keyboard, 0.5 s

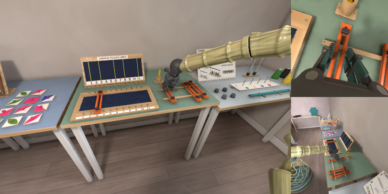R 161 473 769, -10 89 44, 98 0 21, 35. Base. Camera 513, 0 59 81, 100 0 0

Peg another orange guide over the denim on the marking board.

> a10 r33 s2 x10
